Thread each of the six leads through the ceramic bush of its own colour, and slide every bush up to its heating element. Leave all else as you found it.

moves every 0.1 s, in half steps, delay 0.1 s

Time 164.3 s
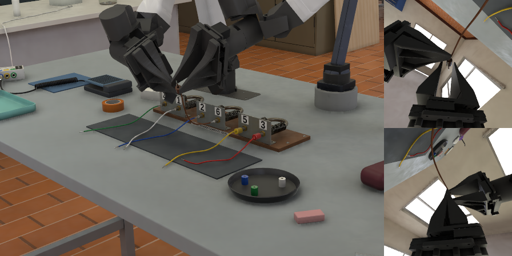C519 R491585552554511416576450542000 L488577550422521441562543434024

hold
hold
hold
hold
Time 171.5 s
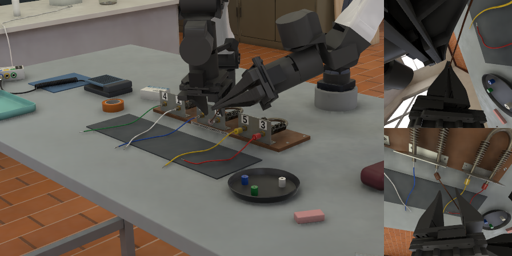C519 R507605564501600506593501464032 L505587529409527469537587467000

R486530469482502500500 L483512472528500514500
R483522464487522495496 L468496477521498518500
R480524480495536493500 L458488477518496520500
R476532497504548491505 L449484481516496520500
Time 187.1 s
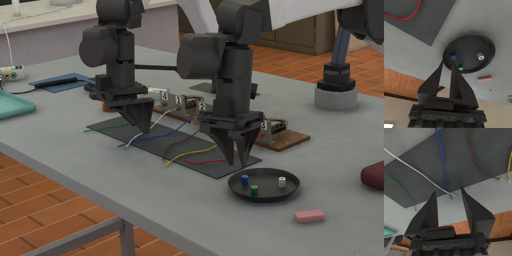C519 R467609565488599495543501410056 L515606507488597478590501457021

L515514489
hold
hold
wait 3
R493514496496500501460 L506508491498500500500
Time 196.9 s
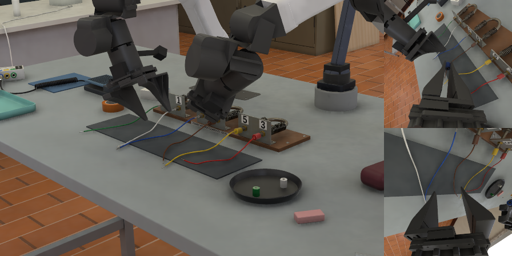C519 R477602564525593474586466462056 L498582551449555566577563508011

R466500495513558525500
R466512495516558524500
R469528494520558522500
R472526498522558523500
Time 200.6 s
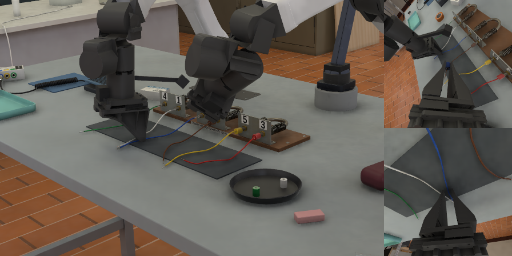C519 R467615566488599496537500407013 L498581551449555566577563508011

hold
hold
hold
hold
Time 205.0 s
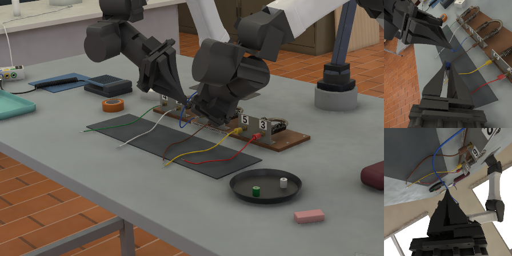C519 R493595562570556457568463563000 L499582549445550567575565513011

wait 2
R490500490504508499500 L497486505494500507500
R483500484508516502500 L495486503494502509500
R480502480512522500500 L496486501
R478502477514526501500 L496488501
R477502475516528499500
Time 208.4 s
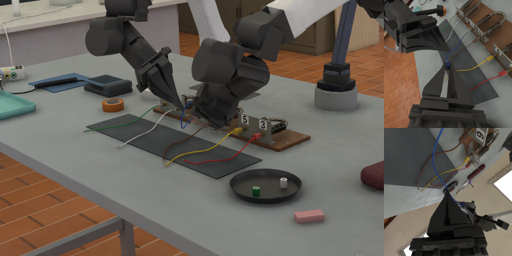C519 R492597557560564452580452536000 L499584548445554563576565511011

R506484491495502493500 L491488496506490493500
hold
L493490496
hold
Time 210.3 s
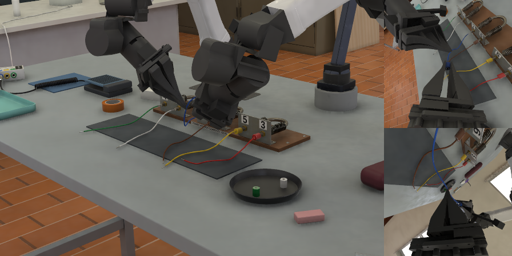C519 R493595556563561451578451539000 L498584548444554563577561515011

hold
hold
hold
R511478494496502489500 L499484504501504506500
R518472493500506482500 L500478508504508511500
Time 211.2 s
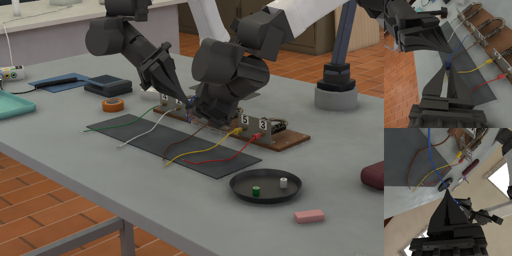C519 R495593556566557450575446537000 L499583548445552565577563515011

hold
L499484504
hold
hold
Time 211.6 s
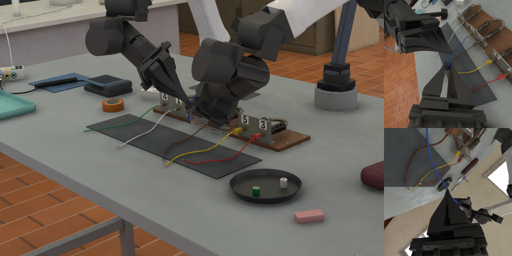C519 R495593556566556450575445537000 L499582549445551566576563515011

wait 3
R503488496 L492496509498498498500
R501490496498500500500 L487504516496492489500
L481510523495488483500
L478514528494486478500
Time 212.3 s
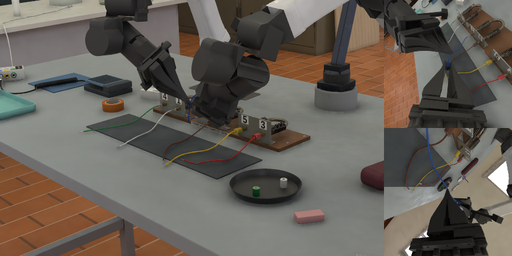C519 R496593556566556450575445537000 L498583550445553565578561516011

L481512525
hold
hold
hold
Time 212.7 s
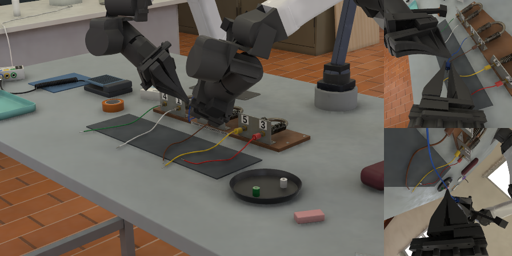C519 R496593556566556450575445537000 L497585553447558563581555517011

hold
hold
hold
hold
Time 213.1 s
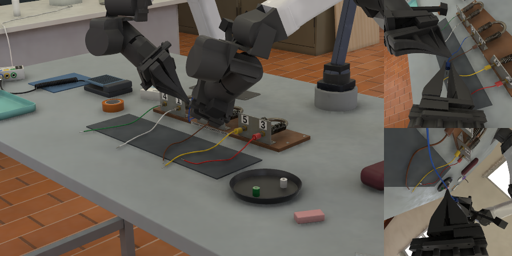C519 R496593556566556450575445537000 L496585553447558562582555518011

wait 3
R499492496488498498500 L493504503491500494500
R499496496478494496500 L495512505484502489500
R501508496471490490500 L496518507477502481500
R502520498466486485500 L498524512472502476500
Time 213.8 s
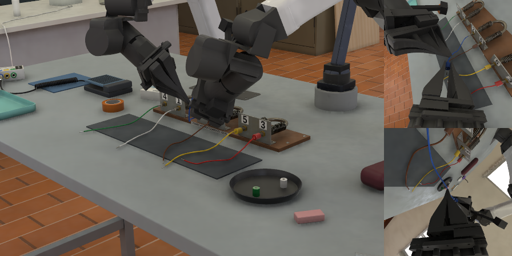C519 R496593556567554449574445539000 L496584552448560560582555517011

R503520496462484484500 L505536515469502469500
R503516495460484484500 L511544515469502463500
R508518500465484481500 L514544511471502463500
R515518507473486480500 L515540507474500468500
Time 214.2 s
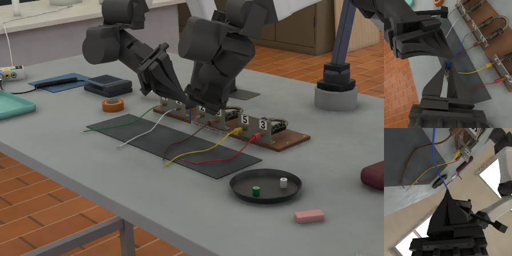C519 R496594556573543447568447551000 L495584555453571552586550509011

R513516509 L516538503481500474500
R512512511
R510510510496496489500
hold
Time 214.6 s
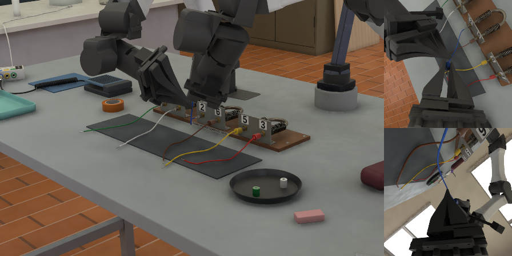C519 R497595556577535446564451559000 L496585555458579545590544506011

hold
hold
hold
hold
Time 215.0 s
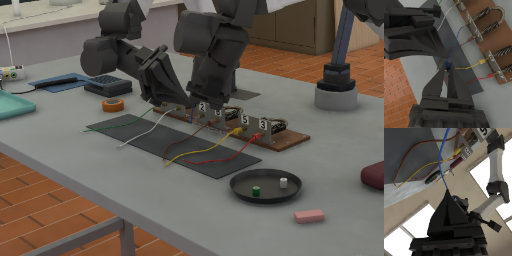C519 R497595556577534446563452561000 L497586555460580545590542506011

hold
hold
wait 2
R500500498493498494500 L497508504499498494500
R497486485482498498500 L495500503503492495500
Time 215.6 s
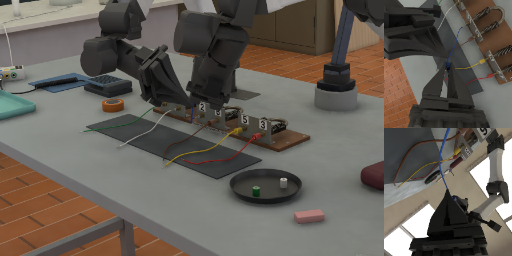C519 R497595556577533446563452561000 L497586555460580545591542506011

R496480481476496497500 L493498503504488493500
R496476479474496497500 L493498503506486491500
hold
R493484482480498498500 L495500503503492495513
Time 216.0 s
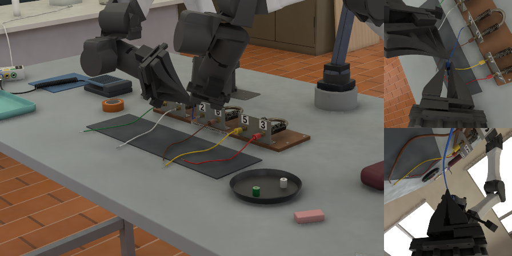C519 R497593555579529445562455565000 L496586555460580544591540511011

R493488484
hold
hold
hold
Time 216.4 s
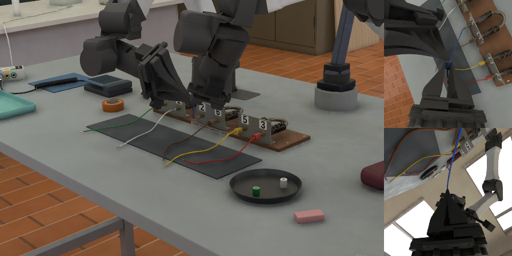C519 R497592554579527445561456566000 L496586554460580544591539513020

hold
hold
hold
hold
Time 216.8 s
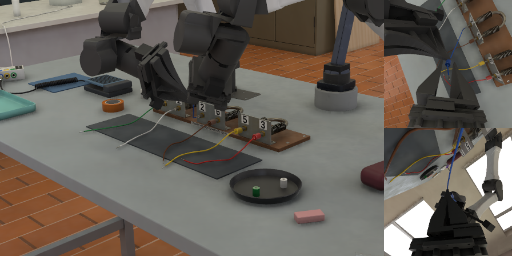C519 R497592554579527445561456566000 L496586555460580544591539513024

hold
hold
R495492493492500500500 L499486494507502506500
R497492495494500501500 L500474488514504511500
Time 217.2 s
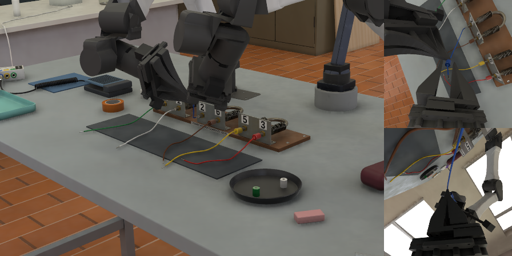C519 R497592554579527445561456566000 L496586554459580544591539513024

L501470486514504513500
hold
L500480490508504510500
hold
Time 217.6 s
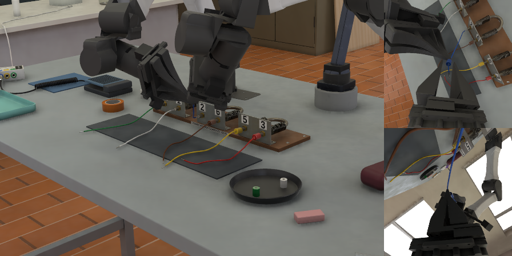C519 R497592554579527445561456566000 L496584553458577548590541514024

hold
L498488498503502507476
hold
hold
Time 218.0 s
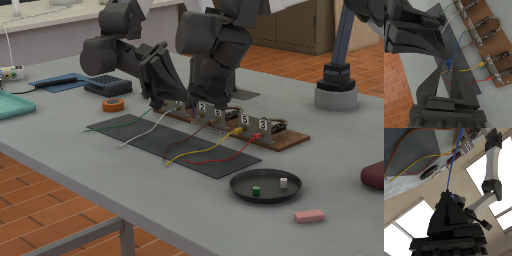C519 R497592554579527445561456566000 L496583553457576550590541514002

hold
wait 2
R506496493495500503500 L506486493500502508500
R516500491495500505500 L515486489500502512500
R527510487495502505500 L526494483
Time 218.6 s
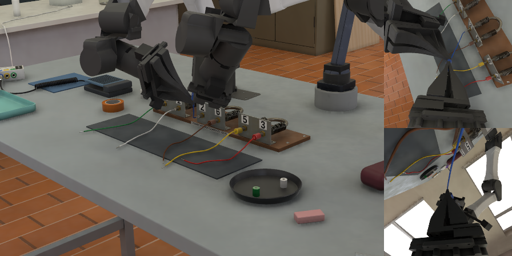C519 R498592554579527445561456566000 L496583553457575550590541514001

R532516482494502507500 L535498478498502512500
R533510478 L531490476
R524504472492502509512 L523480476
hold
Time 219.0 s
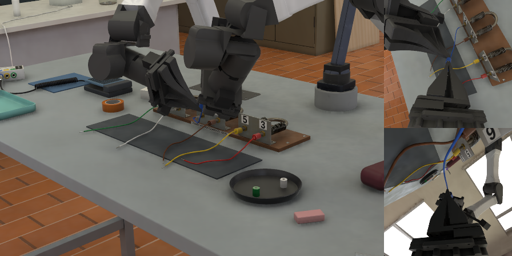C519 R503597553580527446560455566000 L502589551460576551591538515001

R503494484 L503468486
R500490490494504507500
R498490498496504507528
R496494509508508510500
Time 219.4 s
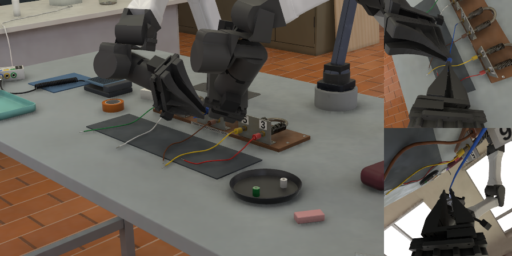C519 R504597551579527445561457566023 L503589550459576550591540514001

R492500527522512511500
R488504538534518515500
R485502542539522520500 L498470491
R487494536542526525500 L500486492499504514500
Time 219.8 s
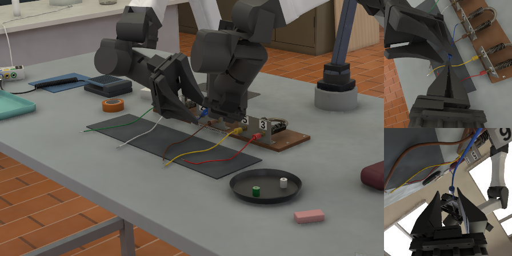C519 R502598552575534443566456561040 L503589550458576551590541514001

R488488528543528527500 L500502490503510517500
R491486523545530530500 L497498485503518527500
R496486522545530530500 L491486482503526537500
R496484522547532530500 L487480481503530544500
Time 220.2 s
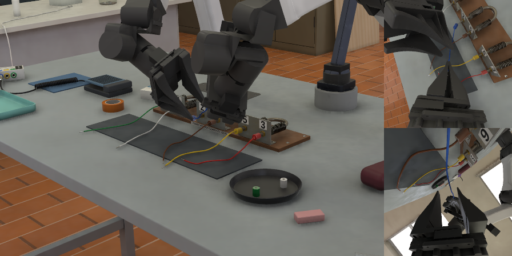C519 R501597555564551443576455546040 L503589549456573552589545511001

R490478520545534531500 L487480481505532546500
R485472522543534531500 L492482480507532544500
R485472524543534531500 L500482480508532540500
R487486526547534530500 L502480478508532540500
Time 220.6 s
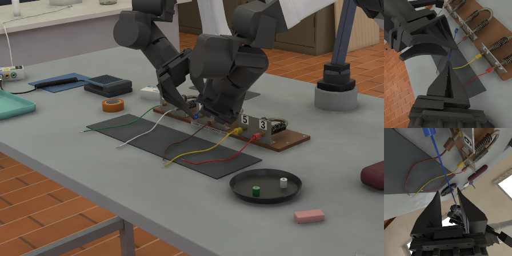C519 R501597558551569449586457527040 L503587550454564561581558500001

R490502529551532529500 L503476476510532543500
R492506531553532529500 L505474475510530543500
R491508535557534530500 L506474471510528543500
R489510536557534530500 L506476469510524541500
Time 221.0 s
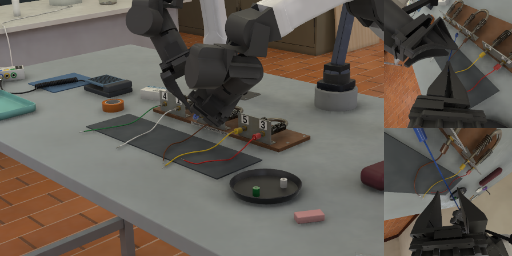C519 R501595559536583458593465509040 L503586550455555570570571490001

R488512540559536530500 L505474466509520536500
R487508544557534530500 L505474466509512528500
R487502544557534532500 L503476466508506522500
R489498543555534531500
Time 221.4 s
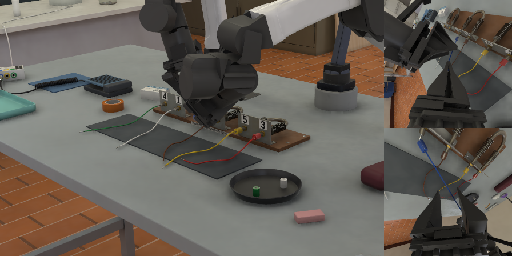C519 R500595562520594473597477490040 L503585551457548577559579484001

R489496543553532531500 L501478464
R491496543549530528500
R492498541546526526500
R492498537
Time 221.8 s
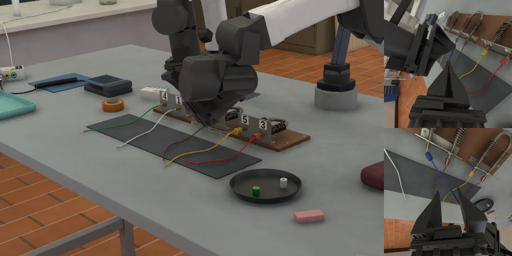C519 R500594564506599490596492475040 L504585551457546578556581482001

R494500529526514513500
hold
hold
hold
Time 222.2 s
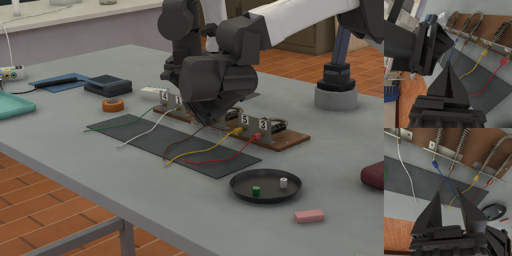C519 R499593568500600500595500469040 L504585551457546578556581482001

hold
hold
hold
hold
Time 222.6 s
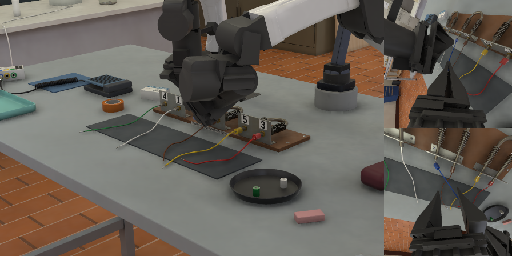C519 R499593568500600501595500468040 L504585551457546578556581482001

hold
hold
hold
hold
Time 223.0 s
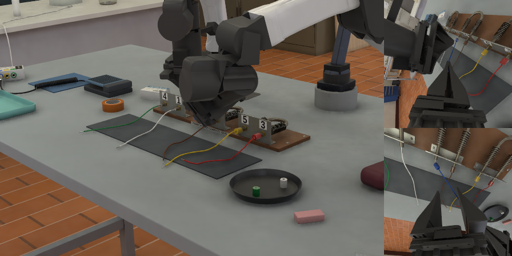C519 R499593568500600501595500468040 L504585551457546578556581482001

hold
hold
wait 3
R498506500499506504492 L497494473507496504500
R498512498493512503500 L500508480508498500500
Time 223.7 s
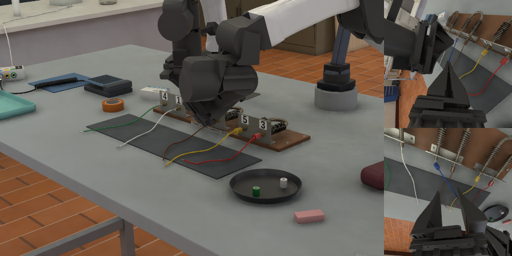C519 R499593568500600501595500468032 L504585551458546578556581482001

R502528498491518502500 L499518473
R504544501490522500500 L499522465510498502500
R505546497487526502500 L498526459
R504542489484526501500 L500526457511496504500
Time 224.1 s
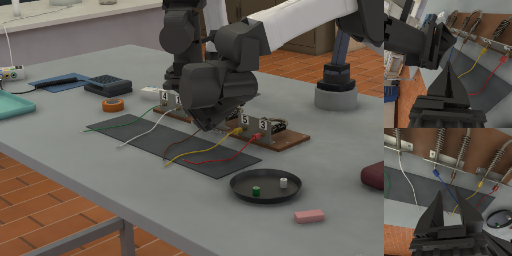C519 R500601571501600504592501461032 L504588549458545579556581483001

R504536482482526500500 L502520458511496504500
R500532478482524500476 L500516459511496506500
R489532475488526498500 L490518459511494508500
R476534477495528495500 L476520458510492512500
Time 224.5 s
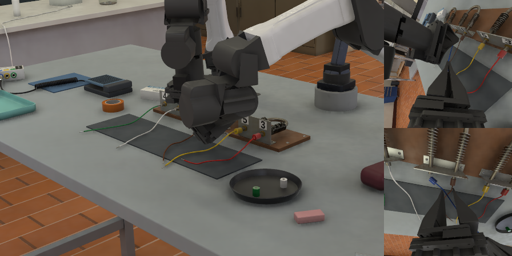C519 R500607572501600503588501453007 L504593548459544580557581485001

R472538486500532492497 L461514461511492515500
R472544507508532489500 L449512469509492516500
R469540512513532488506 L441512470511492516500
R464532517514532491500 L443518478512492513500
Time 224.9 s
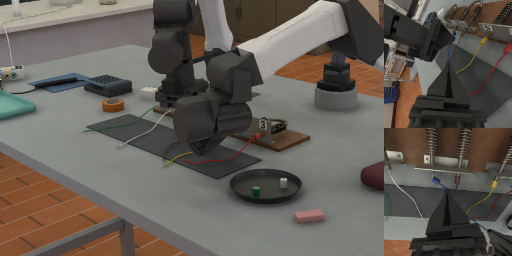C519 R497610572505600503582498443004 L500597548457540581555583488001

R465532530518532491500 L449528490513492507500
R469534543522530492500 L456540503516494503500
R470530547520528494500 L461536511514494503500
R472526547517526495500 L464526515513496505500
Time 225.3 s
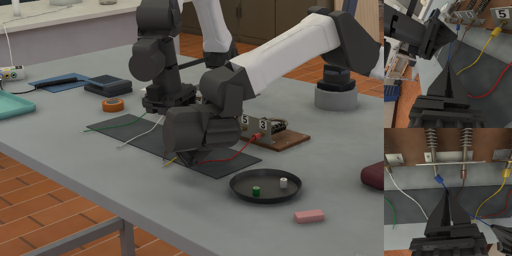C519 R492612574509599505574496433004 L494601549455536582553584492001

R481522543 L475520513
R489518534
L491516504508498502500
R498512520 L496516499
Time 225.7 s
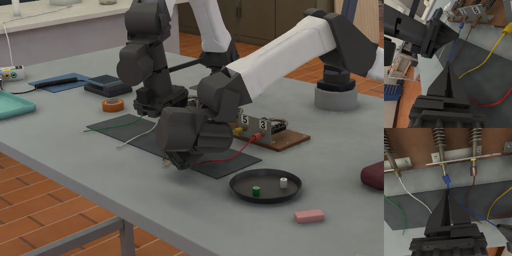C519 R490613577511599507569498428004 L491601551454533582552585495001

hold
hold
hold
hold
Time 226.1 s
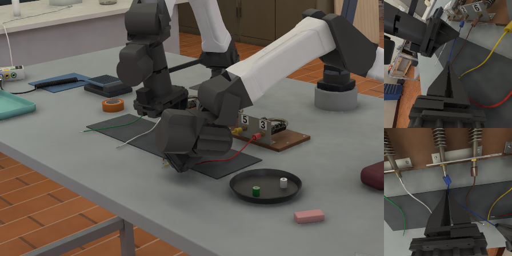C519 R490613577511599507569498428004 L490602551453533582552586495001

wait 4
R498500508500504502500 L504508491
R498490502495502505500 L506508481504500499500
R502488502493502505500 L505506476
R507486506 L504506472
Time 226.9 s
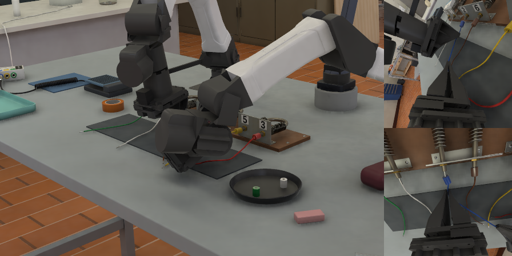C519 R490613577511599506569497427005 L491602550454533582551586495001

R510486510
R509490514
hold
hold
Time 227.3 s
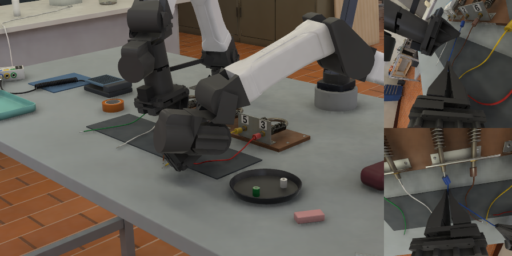C519 R491613577510599504569496427005 L491602550454533583552586495001

hold
hold
hold
hold
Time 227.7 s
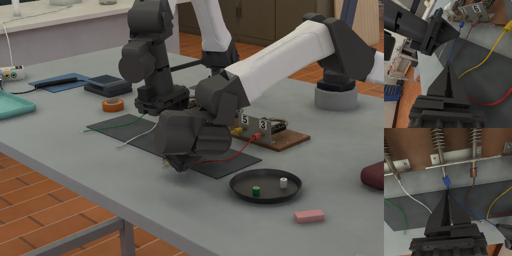C519 R491613577510599504569496427004 L491602550454533583552585495001

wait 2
R503490505497500504500 L504512480504498499500
R504490501493500505500
R507488504 L504512482
R512488511493502505500 L502510482
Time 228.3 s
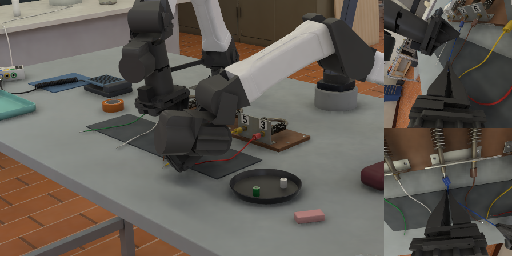C519 R491613577509600503569496427004 L491602550455533583552585495001

R515488517
R518488522 L500508482506498499500
R518490522 L500508480
R518490522 L500508480
